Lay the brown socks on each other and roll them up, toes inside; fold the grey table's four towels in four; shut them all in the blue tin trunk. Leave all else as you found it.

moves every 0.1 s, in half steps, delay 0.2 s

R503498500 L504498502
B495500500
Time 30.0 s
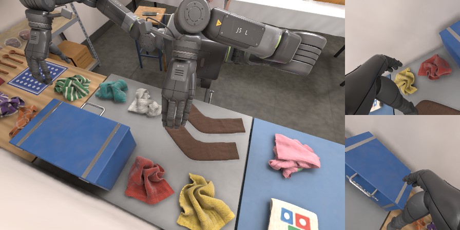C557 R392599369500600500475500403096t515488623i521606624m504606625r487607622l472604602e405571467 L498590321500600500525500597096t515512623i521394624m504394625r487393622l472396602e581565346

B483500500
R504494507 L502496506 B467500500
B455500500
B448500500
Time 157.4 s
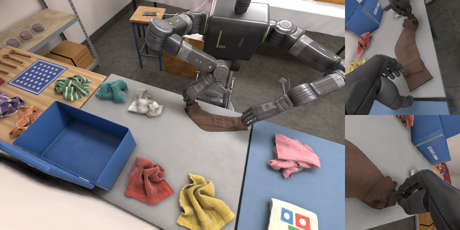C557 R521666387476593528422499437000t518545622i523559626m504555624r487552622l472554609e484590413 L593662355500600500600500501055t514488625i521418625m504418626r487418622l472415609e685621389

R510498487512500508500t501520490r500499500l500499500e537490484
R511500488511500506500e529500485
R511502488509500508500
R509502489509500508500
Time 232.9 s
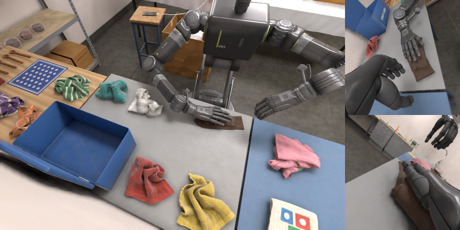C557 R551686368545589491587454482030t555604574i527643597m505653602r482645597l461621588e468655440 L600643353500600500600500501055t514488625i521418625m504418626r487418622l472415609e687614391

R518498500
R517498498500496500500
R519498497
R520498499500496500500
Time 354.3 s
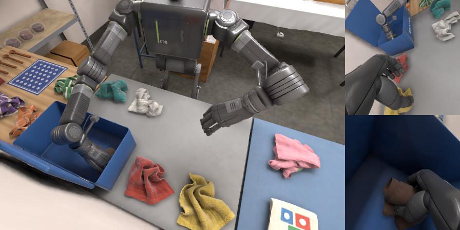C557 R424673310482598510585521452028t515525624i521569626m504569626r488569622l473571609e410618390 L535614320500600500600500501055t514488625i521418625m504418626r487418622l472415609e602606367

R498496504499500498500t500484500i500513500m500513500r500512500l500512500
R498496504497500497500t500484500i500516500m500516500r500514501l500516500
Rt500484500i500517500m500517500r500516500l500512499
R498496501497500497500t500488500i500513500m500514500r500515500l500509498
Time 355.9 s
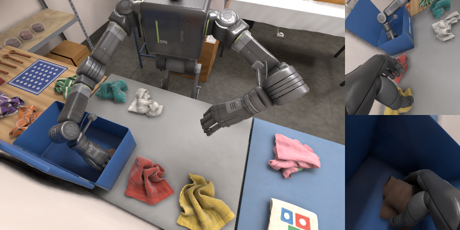C557 R423672310489599506586513451082t515499624i521595626m504596626r488596622l473594607e407620393 L535614320500600500600500501055t514488625i521418625m504418626r487418622l472415609e602606367

hold
hold
hold
R498492501499500498500
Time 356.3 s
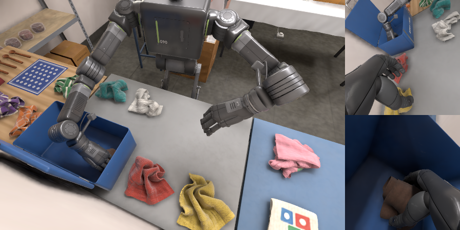C557 R423672310490599505587511451082t515499624i521595626m504596626r488596622l473594607e406620393 L535614320500600500600500501055t514488625i521418625m504418626r487418622l472415609e602606367

R498486501
R497476503
R498466504500500497500
R498458504
R497456505499500496500e486480499
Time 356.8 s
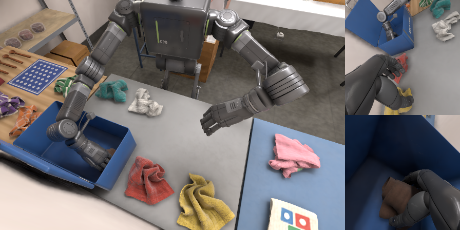C557 R423669310491599505587510451082t515499624i521595626m504596626r488596622l473594607e405619394 L535614320500600500600500501055t514488625i521418625m504418626r487418622l472415609e602606367

R495456504
R495456504497500497500
R497456503
R498458504499500498500
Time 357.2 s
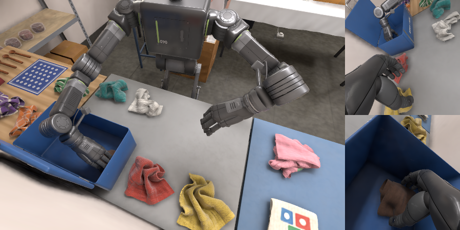C557 R422661310493600504587508451082t515499624i521595626m504596626r488596622l473594607e402616394 L535614320500600500600500501055t514488625i521418625m504418626r487418622l472415609e602606367

R497456503499500498500
R495462504
R495470504499500498500
R498480504
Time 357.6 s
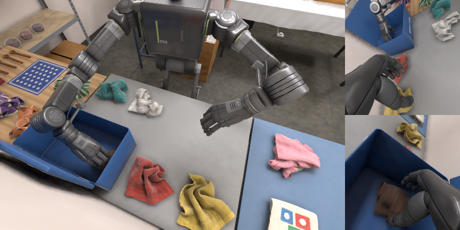C557 R422653310494600503587506451082t515499624i521595626m504596626r488596622l473594607e401613394 L535614320500600500600500501055t514488625i521418625m504418626r487418622l472415609e602606367

hold
hold
hold
hold
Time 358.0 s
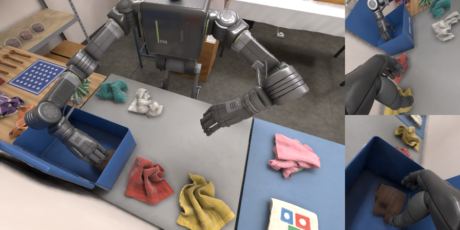C557 R422649311495600502587506451082t515499624i521595626m504596626r488596622l473594607e400612394 L535614320500600500600500501055t514488625i521418625m504418626r487418622l472415609e602606367

hold
hold
hold
R501498502
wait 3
R498488504499502498500t500505500i500496500m500495500r500496500l500494502
R500476506499504498500t500511500i500490500m500489500r500490500
R500458506499506496500t500511500i500490500m500489500r500489500l499494501
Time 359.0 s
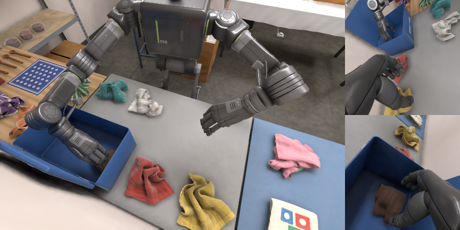C557 R422649311495600503587506451082t515499624i521595626m504596626r488596622l473594607e400612394 L535614320500600500600500501055t514488625i521418625m504418626r487418622l472415609e602606367

R500442506499508496500t500501500i500501500m500500499r500495500l499501499
R501432507497510497500t500506500i499498500m500499500r500496500l499500499
R501430510497512497500t500503500i500497500m500497500l499502498
R504436517497514497500i500497500
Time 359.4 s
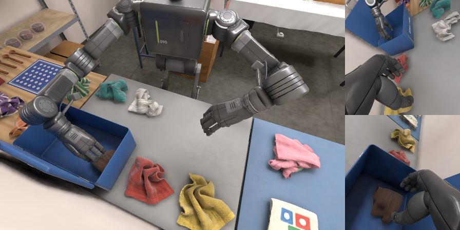C557 R422640311497600502585503447065t515508625i521588626m504587625r488586622l473584611e398610395 L535614320500600500600500501055t514488625i521418625m504418626r487418622l472415609e602606367

R509446529497516497500i500501500m499500500l499501498
R514462546497520497500t500506500i500498500m500499500e460508537
R518476558500522497500t500500499i500499500e455514546
R521484567502524499500t500502500m500498500
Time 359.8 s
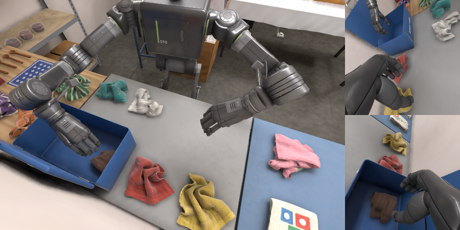C557 R423630314499600500580501440058t515511625i521585626m504584626r488583622l472585609e394608398 L535614320500600500600500501055t514488625i521418625m504418626r487418622l472415609e602606367

R522488568502526499500t500497500i500499500
R522488565500524500500
R521490561500522500500
R515492545500516500500
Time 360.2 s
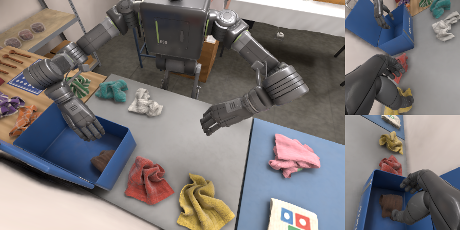C557 R428626328500600500567500426055t515513624i521583626m504582626r488583622l472584609e384612410 L535614321500600500600500501055t514488625i521418625m504418626r487418622l472415609e602607366

R510494531502510499500
R506496516
R502498506500502500500
R500498503
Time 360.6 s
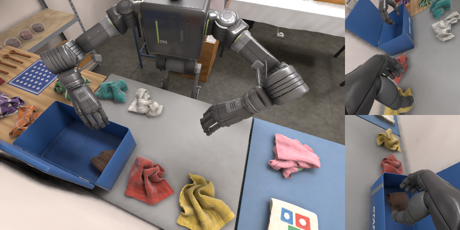C557 R430625336500600500559500419056t515512624i521582626m504582626r488583622l472584609e381613414 L535614321500600500600500501055t514488625i521418625m504418626r487418622l472415609e602607366

hold
hold
B497499500
B487497500
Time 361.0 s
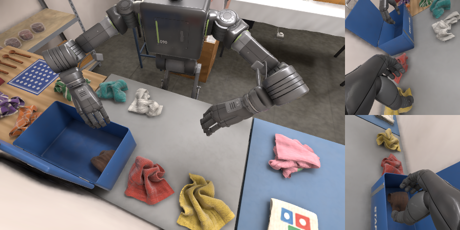C557 R431624337500600500558500419056t515512624i521582626m504582626r488583622l472584609e381613414 L535614320500600500600500501055t514488625i521418625m504418626r487418622l472415609e602607366

B473495501
B459492501
B449490501
B443489501
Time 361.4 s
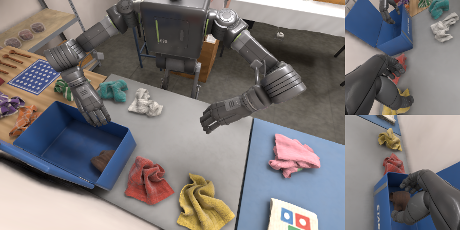C557 R431625341500600501559501419056t515512624i521582626m504582626r488583622l472584609e381613420 L535614325500600500600500502055t514488625i521418625m504418626r487418622l472415609e602607372

B441488501
R499502493502500499500 B443488501
B449489501
B457491501
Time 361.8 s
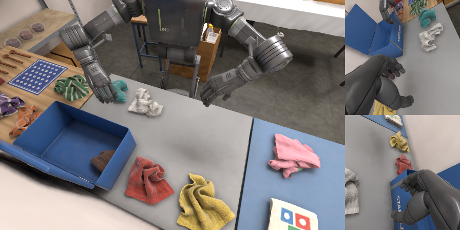C557 R433624367499600500559500419056t515512624i521582626m504582626r488583622l472584609e382613444 L537613351500600499600500502055t514488625i521418625m504418626r487418622l472415609e604607397

B467494501
B481497501
hold
hold
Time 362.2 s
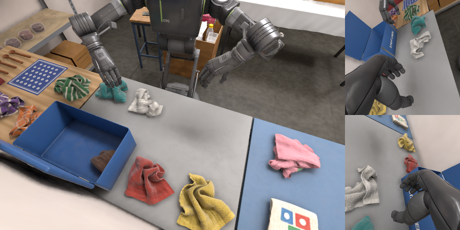C557 R434624388500600500559500419056t515512624i521582626m504582626r488583622l472584609e384613464 L538613373500600499600500502055t514488625i521418625m504418626r487418622l472415609e605607419

hold
hold
hold
hold
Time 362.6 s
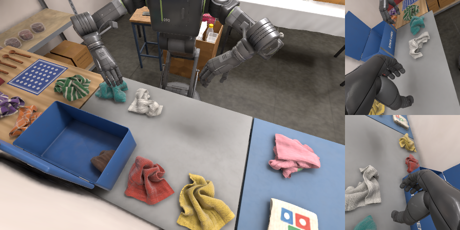C557 R434625386500600500559500419056t515512624i521582626m504582626r488583622l472584609e384613464 L539614371500600500600500502055t514488625i521418625m504418626r487418622l472415609e605607418

hold
hold
hold
hold
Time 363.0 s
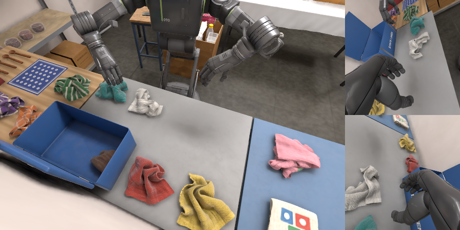C557 R434624388500600500559500419056t515512624i521582626m504582626r488583622l472584609e384613464 L539613373500600499600500502055t514488625i521418625m504418626r487418622l472415609e605607419

hold
R501502504 L492504507500498500500
R501508504 L482512507500494500500
R501516507500502500500 L465524509500490500500
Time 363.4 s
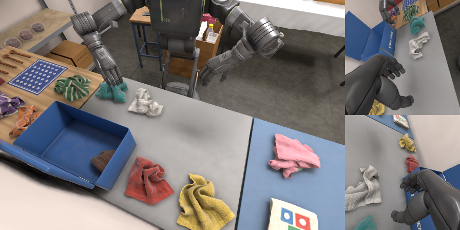C557 R434624387500600500559500419056t515512624i521582626m504582626r488583622l472584609e384613464 L539614372500600500600500502055t514488625i521418625m504418626r487418622l472415609e605607419

R502522509500504500500 L452532512500486500500
R503528510500504500500 L442540516500482500500
R503530510500504500500 L439542518500480500500
R505532512 L436546518498480501500
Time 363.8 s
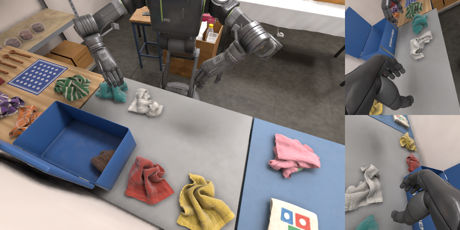C557 R435628388500600500558500418056t515512624i521582626m504582626r488583622l472584609e383615466 L531619374500600500599500510055t514488625i521418625m504418626r487418622l472415609e603610419

R505532512500504500500 L436546518498480501500
R503532510 L436546518500480500500
R503530510500504500500 L438544517500480500500
R505530512 L435546516500480500500
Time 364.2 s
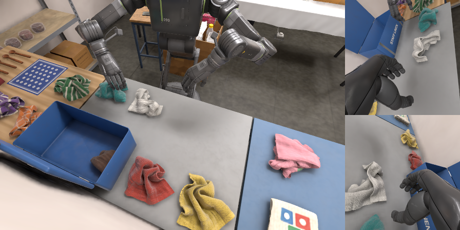C557 R435634390500600500556500417056t515512624i521582626m504582626r488583622l472584609e383618469 L520628376500600500597500523055t514488625i521418625m504418626r487418622l472415609e601615418

R505532512500504500500 L438544517498480501500
R505532512 L438544517498482501500
R505532512500504500500 L438546517500482500500
R505528509 L441542517500482500500
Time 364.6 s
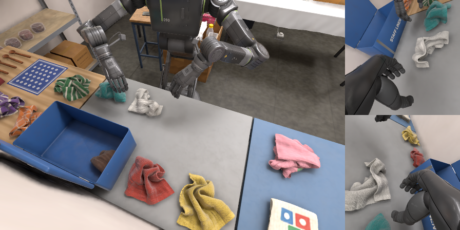C557 R436641392500600500554500416056t515512624i521582626m504582626r488583622l472584609e382621472 L507637379500600500593500536055t514488625i521418625m504418626r487418622l472415609e594620416

R505526509498504501500 L446538514498482501500
R504518507 L462528511498488501500
R502512506 L475518508500492500500
L488506505
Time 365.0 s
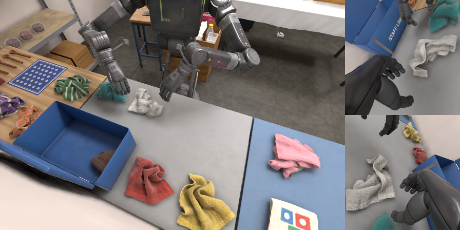C557 R437648394500600500552500414056t515512624i521582626m504582626r488583622l472584609e382624475 L493648382500600500587500549055t514488625i521418625m504418626r487418622l472415609e584627415

hold
hold
hold
hold
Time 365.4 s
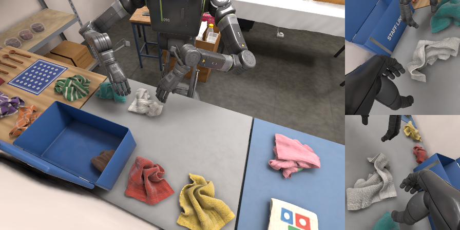C557 R437649394500600500551500414056t515512624i521582626m504582626r488583622l472584609e382624475 L491649383500600500586500551055t514488625i521418625m504418626r487418622l472415609e583627415

L503498500
R503498500 L506500500
hold
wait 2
L498498501500504500500t501496500i500503500m500503500r500503500l500502500
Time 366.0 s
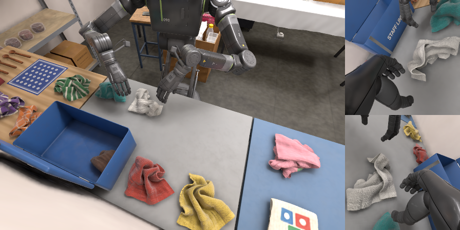C557 R437649394500600500551500414056t515512624i521582626m504582626r488583622l472584609e382624475 L491649383500600500586500551055t514488625i521418625m504418626r487418622l472415609e583628415

L494500500500510500500t501495500i500502500m500501500l500504500
L490502498500520500500t501488499i500505500m500503500
L487506498500528500500t500498500i500501500m500501500
L483508496498534501500t500502500i500501500m500502500
L479508497498538501500m500501500
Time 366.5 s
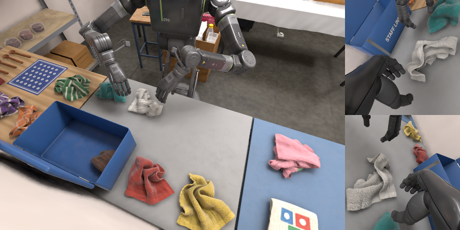C557 R437649394500600500551500414056t515512624i521582626m504582626r488583622l472584609e382624475 L490650382500600500590499543044t515480624i521422625m504421626r488421622l472419609e582627414

L479508497500540500500
L480506496500538500500
L482508497501538502500t500501500
L482508497500538500500
